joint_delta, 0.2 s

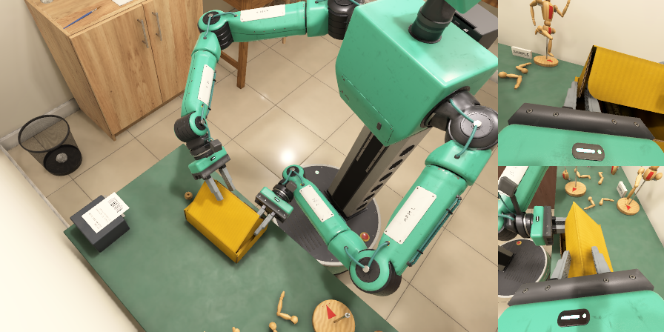R joints 73 34 -87 90 -61 51 -78, 593 -6 161, -13 76 -63, 92 34 21, 42. L joints 56 23 -107 108 -26 -115 -66, 555 113 97, 92 38 -10, 39 -92 6, 15. Torso joints 683. Base. Camera 810 404 1034, -31 -44 -84, -87 48 7

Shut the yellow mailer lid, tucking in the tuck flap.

R499499499500499498500513 L490500509502489498493501 B500500500
